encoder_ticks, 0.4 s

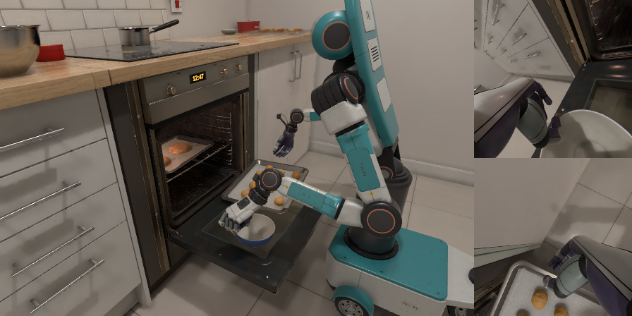R joints 27 54 -20 105 -124 64 -59, 556 -287 71, 28 75 -59, 8 -63 -77, 17, tips 15 31 122, 21 64 123, 4 64 123, -12 65 120, -28 66 108. L joints -11 10 15 136 -14 -72 56, 383 370 87, 12 2 -99, -56 -82 -9, 12, tips 17 -26 104, 17 -69 105, 7 -37 87, -8 -31 78, -18 -32 70. Torso joints 22. Camera -61 1005 734, 50 -75 -44, -84 -55 -3
2357,2666,1824,3247,639,2779,1373,17,15,31,122,21,64,123,4,64,123,-12,65,120,-28,66,108,1928,2160,2217,3600,1888,1233,2688,12,17,-26,104,17,-69,105,7,-37,87,-8,-31,78,-18,-32,70,22

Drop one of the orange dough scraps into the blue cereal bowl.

2357,2666,1824,3248,639,2780,1373,18,15,31,122,21,64,123,4,64,123,-12,65,120,-28,67,108,1915,2193,2186,3554,1869,1270,2751,12,17,-27,104,17,-69,105,7,-37,87,-9,-31,78,-18,-32,70,22
